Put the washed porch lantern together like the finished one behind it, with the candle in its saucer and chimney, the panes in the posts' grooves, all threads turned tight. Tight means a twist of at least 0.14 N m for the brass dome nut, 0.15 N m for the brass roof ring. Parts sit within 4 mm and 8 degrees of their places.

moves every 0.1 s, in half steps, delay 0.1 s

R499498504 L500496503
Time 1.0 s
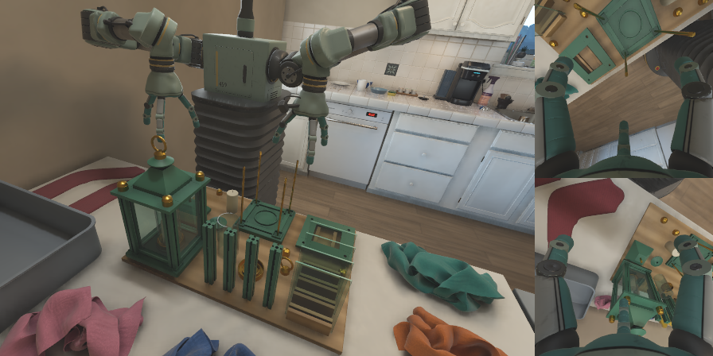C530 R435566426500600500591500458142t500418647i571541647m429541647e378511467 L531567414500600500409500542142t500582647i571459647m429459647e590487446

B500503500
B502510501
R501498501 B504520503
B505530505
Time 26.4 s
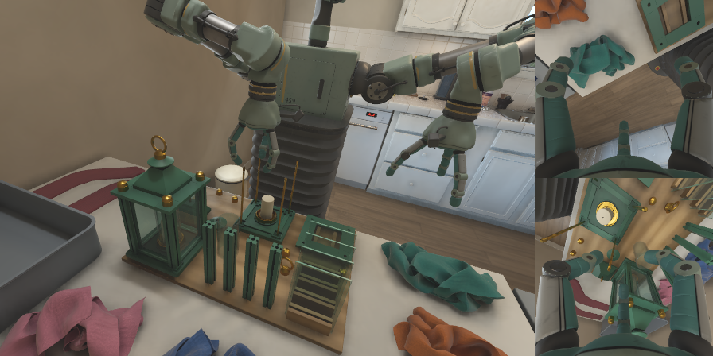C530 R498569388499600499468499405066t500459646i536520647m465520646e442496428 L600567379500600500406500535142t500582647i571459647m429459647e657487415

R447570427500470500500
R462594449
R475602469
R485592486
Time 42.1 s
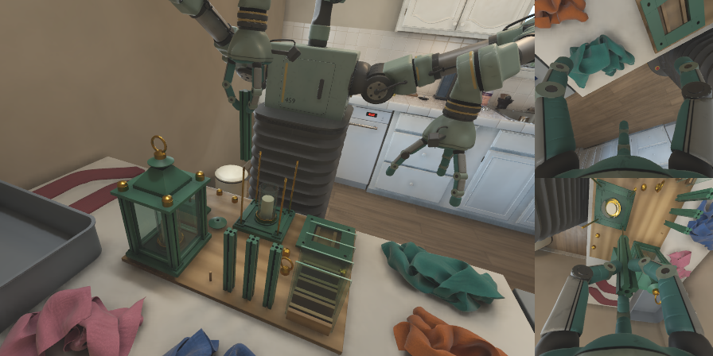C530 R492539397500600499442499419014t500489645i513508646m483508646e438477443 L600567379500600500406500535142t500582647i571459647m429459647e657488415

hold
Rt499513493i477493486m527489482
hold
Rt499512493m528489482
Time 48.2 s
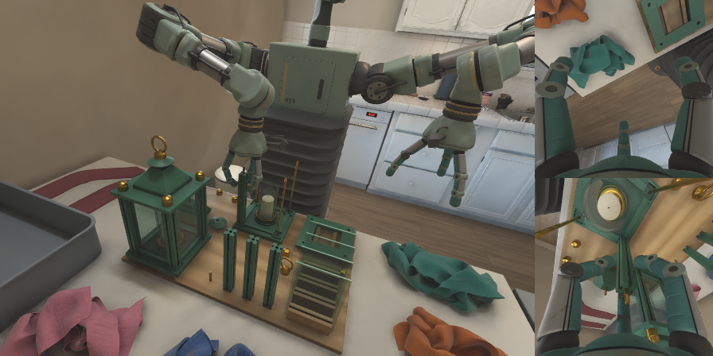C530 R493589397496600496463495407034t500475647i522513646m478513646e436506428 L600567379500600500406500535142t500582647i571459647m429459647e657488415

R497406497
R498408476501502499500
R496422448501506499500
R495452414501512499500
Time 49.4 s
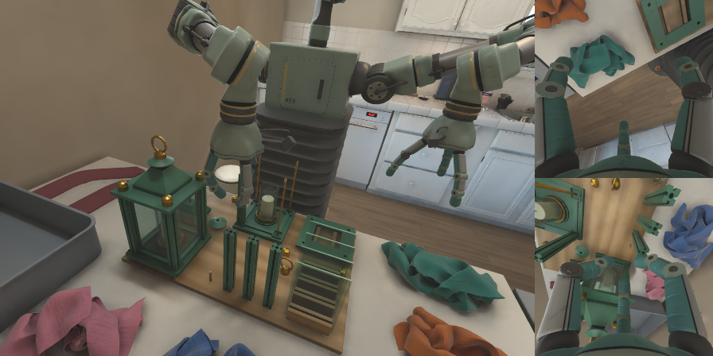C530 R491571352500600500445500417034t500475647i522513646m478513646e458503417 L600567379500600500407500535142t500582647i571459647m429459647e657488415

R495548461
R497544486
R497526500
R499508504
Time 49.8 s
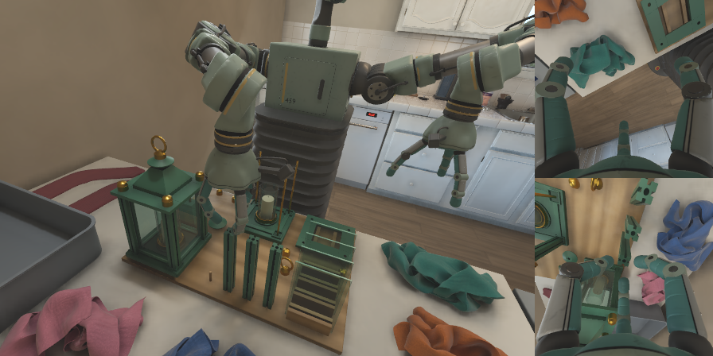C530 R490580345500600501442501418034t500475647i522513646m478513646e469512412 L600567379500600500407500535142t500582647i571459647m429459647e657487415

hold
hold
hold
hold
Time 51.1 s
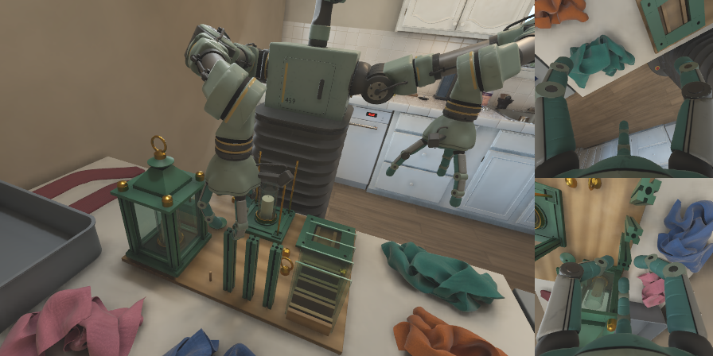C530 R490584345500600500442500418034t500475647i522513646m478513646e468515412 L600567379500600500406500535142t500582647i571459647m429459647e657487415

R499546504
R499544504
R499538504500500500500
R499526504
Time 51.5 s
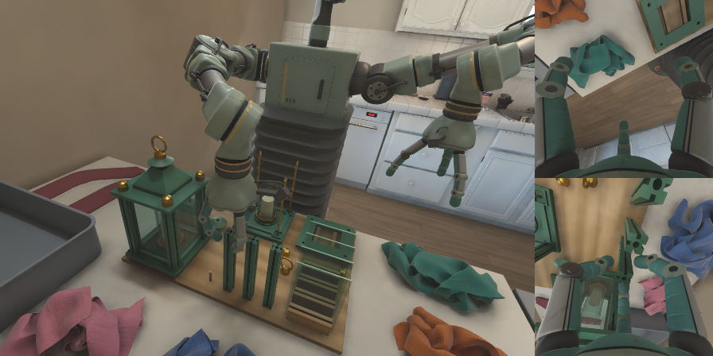C530 R490591345501600500441500419034t500475647i522513646m478513646e468519411 L600567379500600500406500535142t500582647i571459647m429459647e657487415

R499514504
hold
hold
Rt500505500i497498500m503498500
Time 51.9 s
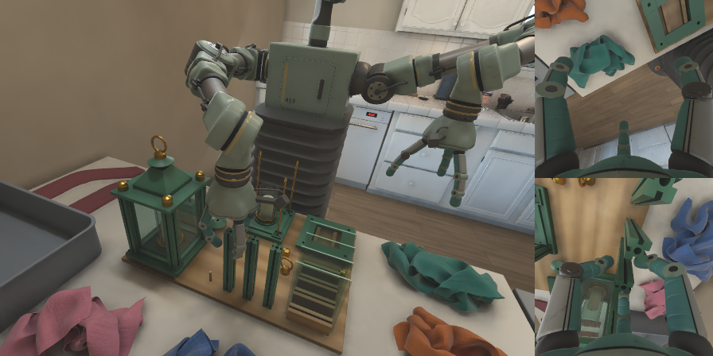C530 R490594345500600500442500419034t500475647i522513646m478513646e468522411 L600567379500600500406500535142t500582647i571459647m429459647e657487415

Rt500506500i496498500m504498500
Rt500506499i496498500m504498500
Rt500506500i496498500m504498500
Rt500505500i496498500m504498500
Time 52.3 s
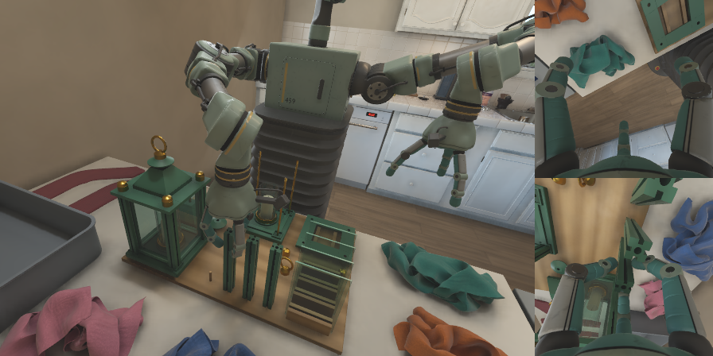C530 R490594345500600500442500419025t500481646i518511646m482511646e468522411 L600567379500600500407500535142t500582647i571459647m429459647e657487415

Rt500505500i496497500m504498500
Rt500501499i499499499m501499499
Rt500508496i490494495m510494495
Rt500515492i481489489m518489489
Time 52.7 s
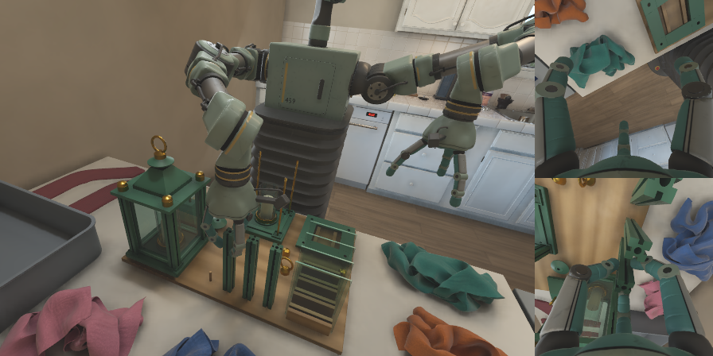C530 R490594345500600500442500419021t500484647i517510647m483510647e468522411 L600567379500600500406500535142t500582647i571459647m429459647e657487415

Rt500519490i476487485m524487485
Rt500511495i485494492m518491490
Rt500509495i486496493
Rm518490490
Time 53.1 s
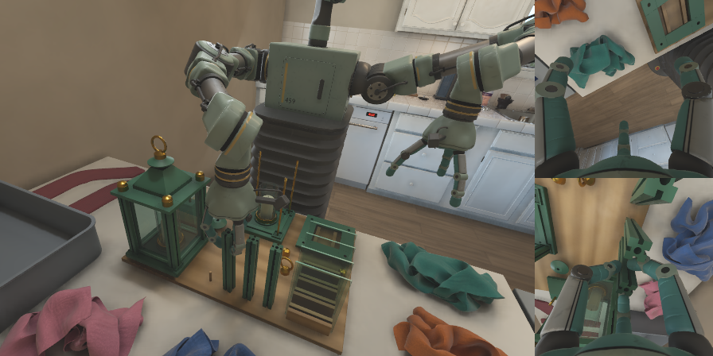C530 R490594345500600500442500419015t500488645i514506645m484509646e468522411 L600567379500600500407500535142t500582647i571459647m429459647e657487415

Ri485496493
hold
Ri485497493
R499492504
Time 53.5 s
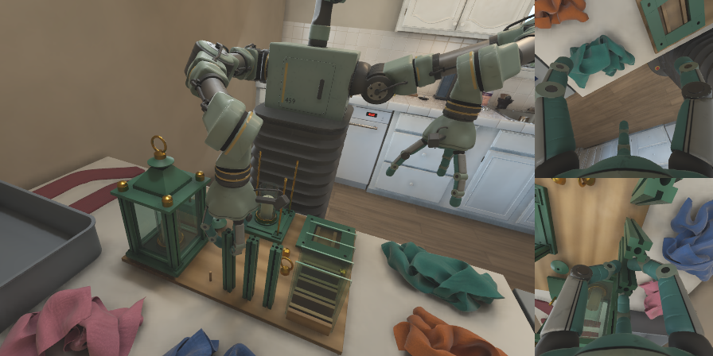C530 R490594345500600500442500419015t500488645i514506645m484509646e468522411 L600567379500600500407500535142t500582647i571459647m429459647e657487416

R499472504
R500448506i484498492
R502422510
R505408515i483497491m520490488
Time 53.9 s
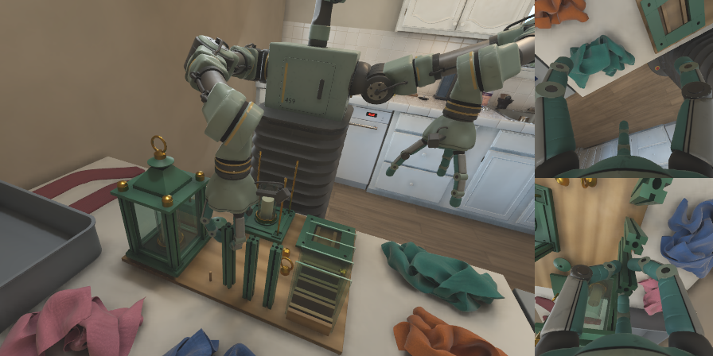C530 R490589345500600500442500419015t500488645i514507645m483509646e468519411 L600567379500600500406500535142t500582647i571459647m429459647e657488416

R515400530t500511494i481495490m523489486
R526402548t500513493i479494488m525488484
R538408565i478493487m526488483
R546412577m527488483
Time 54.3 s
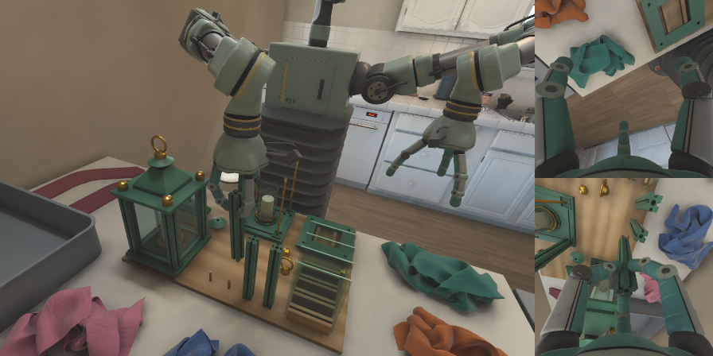C530 R495570351500600500442500419014t500489645i513508645m483508646e464503416 L600567379500600500406500535142t500582647i571459647m429459647e657488416

R550412581m527489483
R550412584t499512493
R552412583t499512493
R552412583
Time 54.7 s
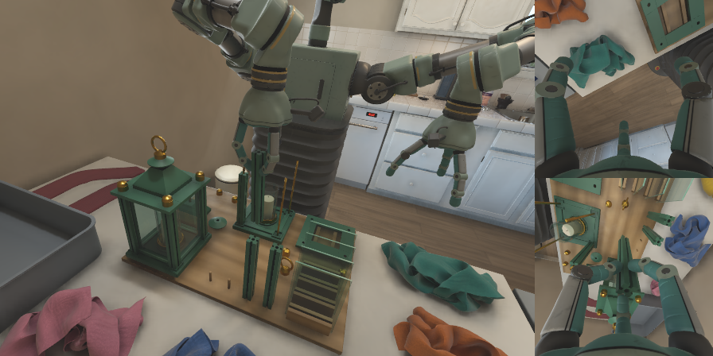C530 R505554366500600499442500419014t500489644i513508645m483508646e461490422 L600567379500600500406500535142t500582647i571459647m429459647e657488415

R552412583
R552414583
R550428581
R546448577t499511494m528490483
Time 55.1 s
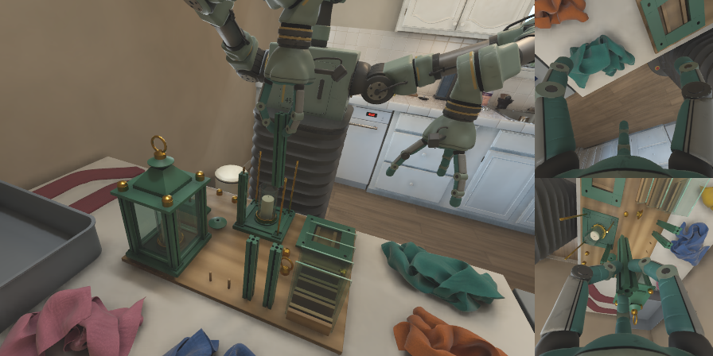C530 R513541378500600499442500419014t500489644i513508645m483508646e461481426 L600567379500600500406500535142t500582647i571459647m429459647e657487415

R532488557
R517520532
R505528510
hold
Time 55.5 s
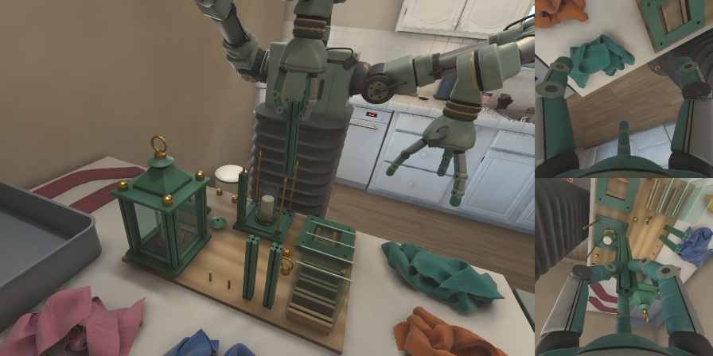C530 R519540387500600500442500419014t500489644i513508645m483508646e462477429 L600567379500600500406500535142t500582647i571459647m429459647e657487415

R499502501t499510494i478493487m527490483
hold
Rt499510495
R500496506500496500500
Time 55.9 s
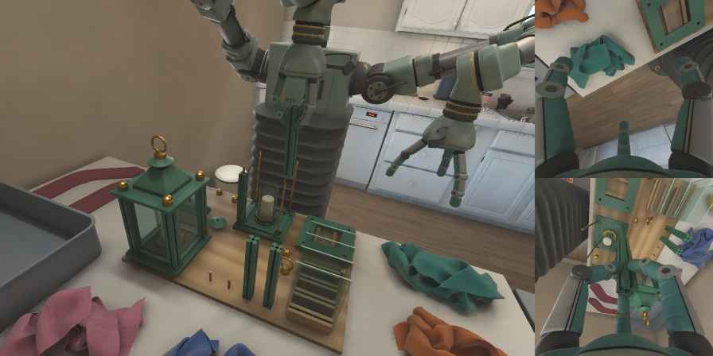C530 R519541387501600500442500419014t500489644i513508645m483508646e461479428 L600567379500600500407500535142t500582647i571459647m429459647e657487415

R500500506497482503500
R499502507495468506500
R500502508495458509500t499510495m528491483
R502502510495460509500t499510495m528491482
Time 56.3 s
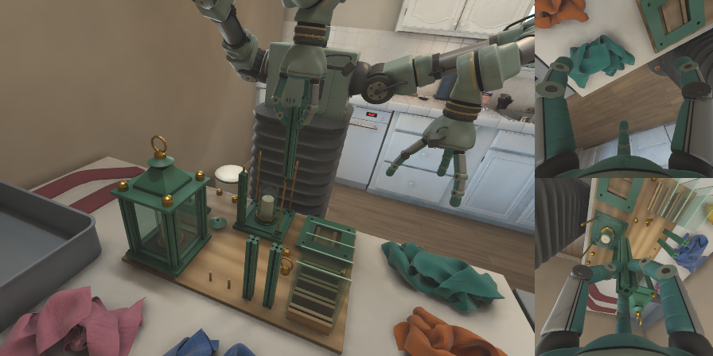C530 R519542387498600498456497410014t500489645i513508645m483508646e462478428 L600567379500600500406500535142t500582647i571459647m429459647e657487415

R503500508497472506500t499509495i478494487
R500498506497486503500t499509495
Rt499509495
Rt499509495
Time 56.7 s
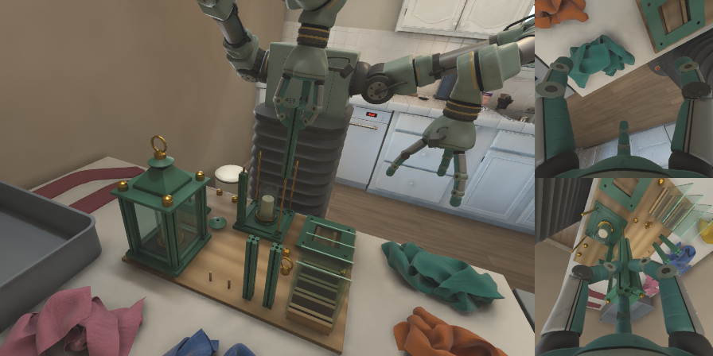C530 R520542388495600496468494406014t500489645i513508645m484509646e463477429 L600567379500600500406500535142t500582647i571459647m429459647e657487415

Rt499509495
R500498503t499509495
R500502503501502499500t498508495m528491482
R499508501501504496500t498508495
R496510502501504496500t498508496
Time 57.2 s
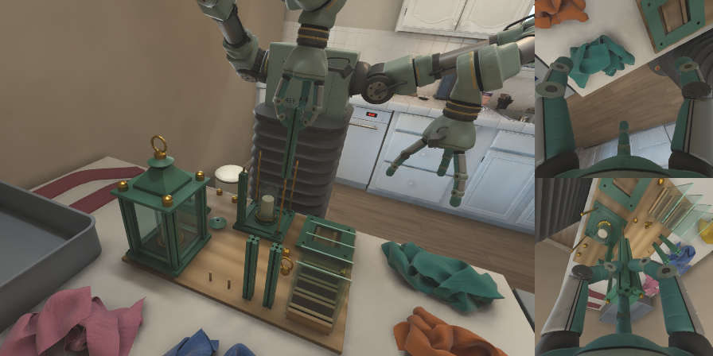C530 R520543388496600496466495406014t500489644i513508645m484509646e463478428 L600567379500600500407500535142t500582647i571459647m429459647e657487415

R496512502t498508496
Rt498508496
R499502504t498508496
Rt498508496
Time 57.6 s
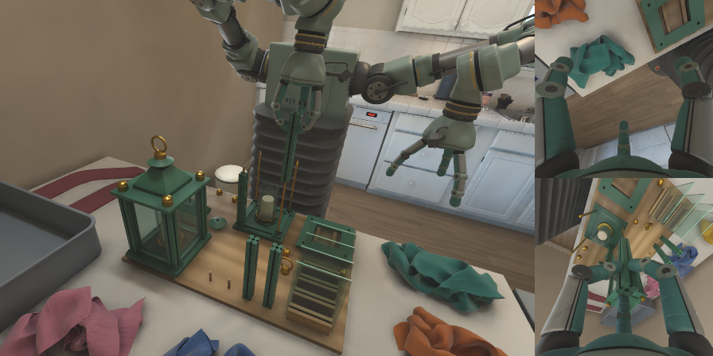C530 R519545388497600497465496406014t500489645i514508645m484508646e462479428 L600567379500600500406500535142t500582647i571459647m429459647e657487415

Rt498508496i477495487m528492482
Rt498508496
R499500504t498507497
R499518504t498507497
R499542504t498507497m528492482
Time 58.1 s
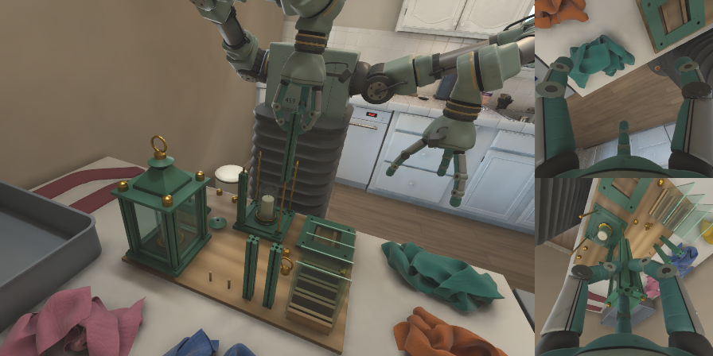C530 R519545388497600497465496406014t500489645i514508645m484509645e462479428 L600567379500600500406500535142t500582647i571459647m429459647e657487415

R499570501t498507497
R499588501t498507497m529492482
R497598503t498507497i476495487
R499598504t498507497
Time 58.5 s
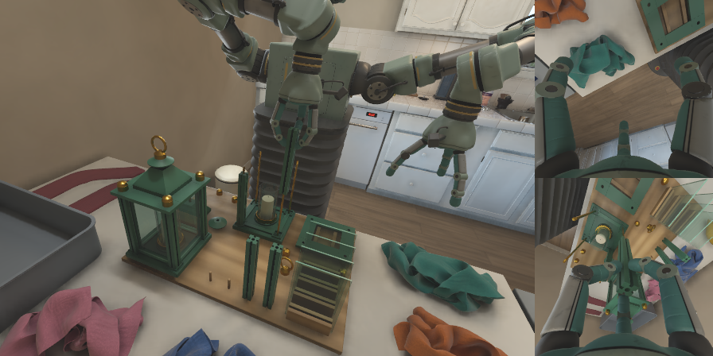C530 R519559388497600497465496406014t500489645i514508645m484509645e460488423 L600567379500600500406500535142t500582647i571459647m429459647e657487415

R499598504t498506497
R500596506t498506497
R499592504t498506497
R500584503t498506497
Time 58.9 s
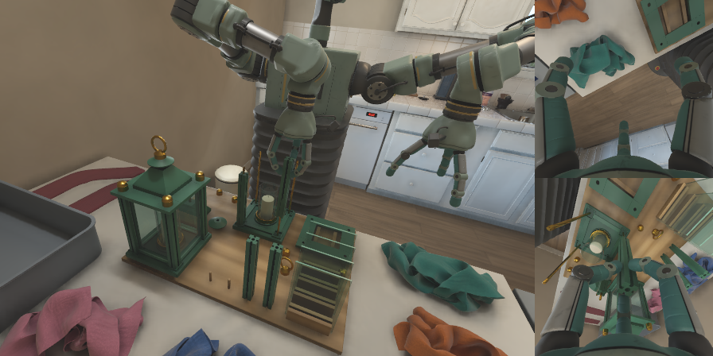C530 R519577388497600497465496406014t500489645i514508645m484509645e460499418 L600567379500600500407500535142t500582647i571459647m429459647e657487415

R500562503t498506497
R500542503t498506497
R500526503t498506497
R499520504t498506497
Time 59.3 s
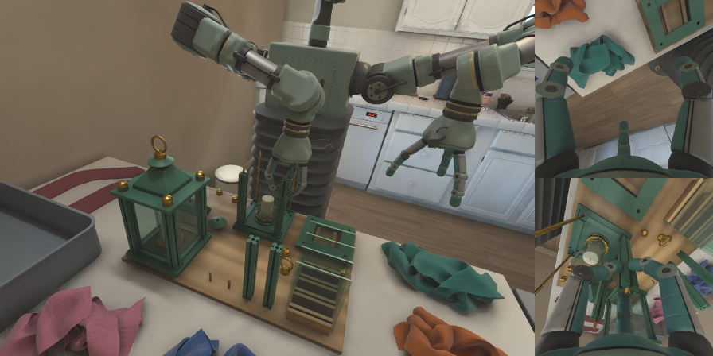C530 R519588388497600497465496406014t500489645i514508645m484509645e460505416 L600567379500600500407500535142t500582647i571459647m429459647e657487415

Rt498506497
Rt498506497
R499498501t498506497
Rt498506497
Rt498506497
R499500504t499504498i481496491m523493487
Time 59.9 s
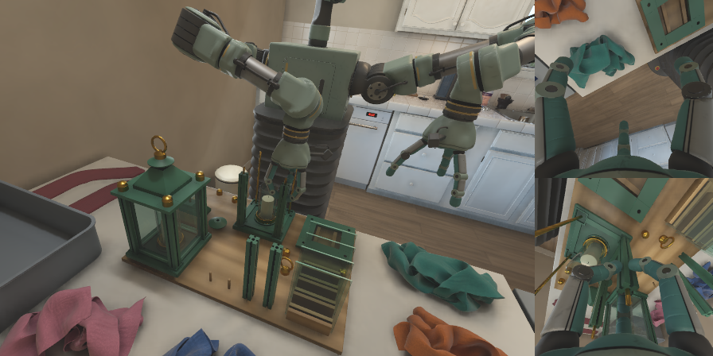C530 R519591388497600497465496406014t500489645i514508645m484509645e461507416 L600567379500600500406500535142t500582647i571459647m429459647e657487415

Rt500501499i493499497m508498496
Rt500499500i501500500m499500500
Rt500498500i502501500m499501500
Rt500497500i502502500m498501500
Rt500496500i503502500m497502500
Rt500490501i507504500m493504500
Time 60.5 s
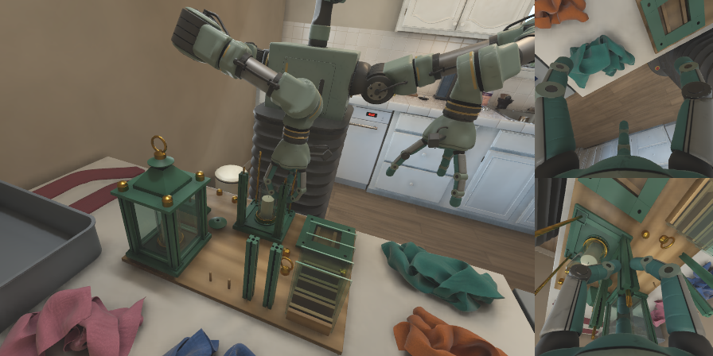C530 R519591388497600497465496406021t500485645i517510646m481511646e461507416 L600567379500600500406500535142t500582647i571459647m429459647e657487415

Rt500490501i506503500m495504500
Ri503502501m498501501
Rt500496501m501500501
hold
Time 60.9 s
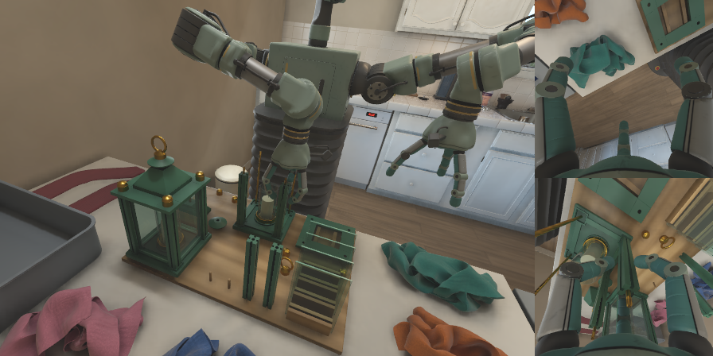C530 R519591388497600497465496406035t500476646i522513646m477513647e461507416 L600567379500600500407500535142t500582647i571459647m429459647e657487415

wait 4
R499472501
R499446501
R499418501
R497406500500502500500
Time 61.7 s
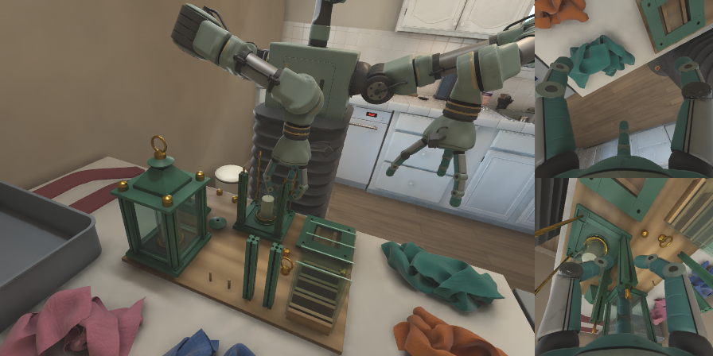C530 R519587388497600497465496406035t500475647i522513647m478513647e460504416 L600567379500600500406500535142t500582647i571459647m429459647e657487415

R491408481500510500500
R481422456501522499500
R468452422500538497500
R459480397500550497500
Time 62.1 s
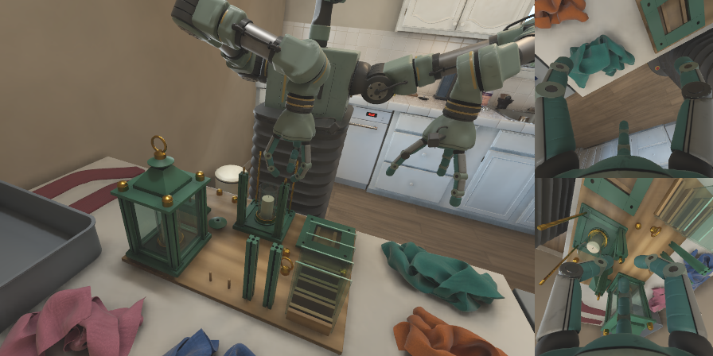C530 R517570383497600497457496410035t500475647i522513646m478513647e461494420 L600567379500600500406500535142t500582647i571459647m429459647e657487415

R454498385500558497500
R454504382500558497500
R455504389500556497500
R457502396500552497500
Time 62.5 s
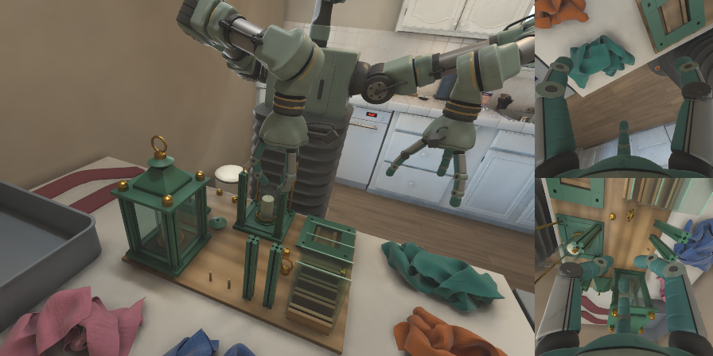C530 R510570364498600499432498427035t500475647i522513646m478513647e465499417 L600567379500600500406500535142t500582647i571459647m429459647e657487415

R463508410501544499500
R470518426500538500500
R475528442500532500500
R481536461499522499500
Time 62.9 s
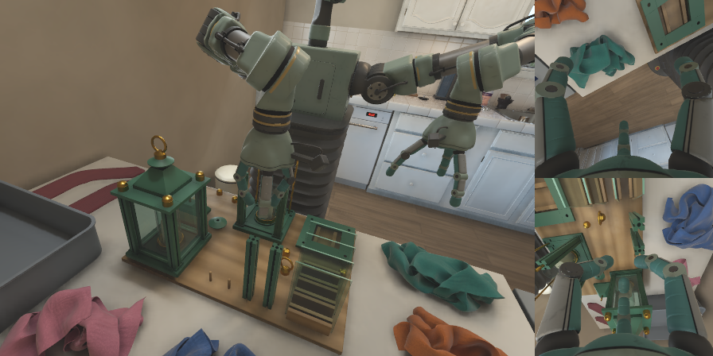C530 R504571346500600501414500449035t500475647i522513646m478513647e477508412 L600567379500600500407500535142t500582647i571459647m429459647e657487415

R489544479
R494538495497504500500
R497522503
hold
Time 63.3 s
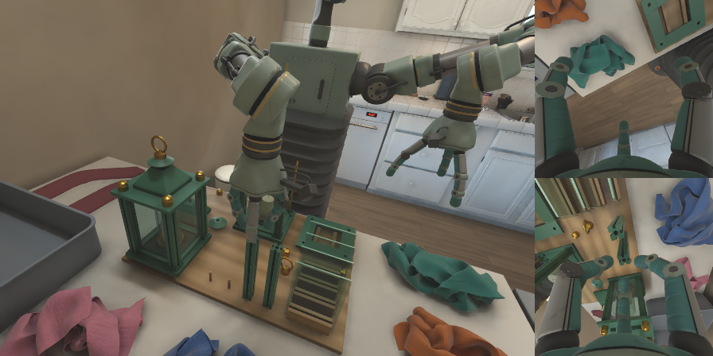C530 R501580340500600500409500459035t500475647i522513647m478513647e485518409 L600567379500600500407500535142t500582647i571459647m429459647e657487415

hold
hold
hold
hold
R498498509
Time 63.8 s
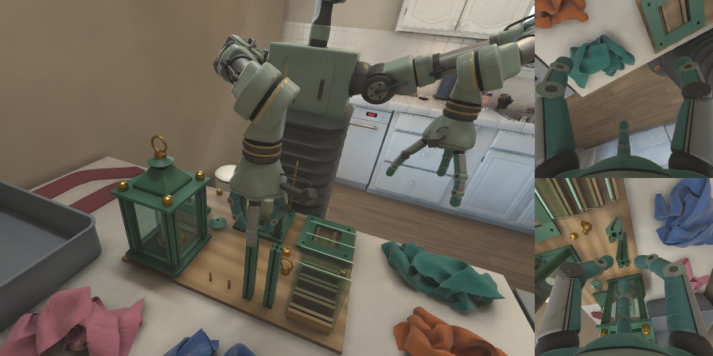C530 R501580340500600500409500459035t500475647i522513646m478513647e485518409 L600567379500600500406500535142t500582647i571459647m429459647e657487415

hold
hold
R498496509
hold
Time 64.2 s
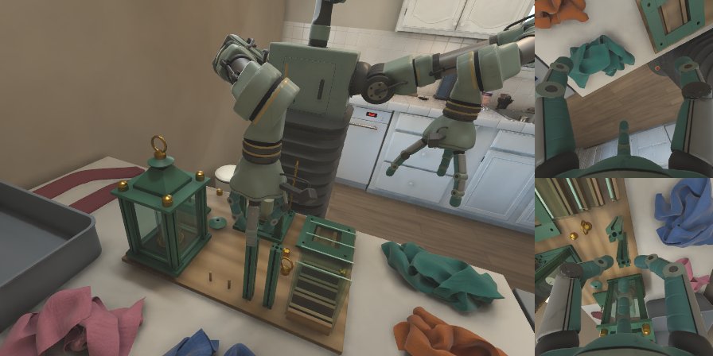C530 R501580340500600500409500459035t500475647i522513646m478513647e484518409 L600567379500600500406500535142t500582647i571459647m429459647e657487415

hold
R498508509
R498520509
R498534509501500499500
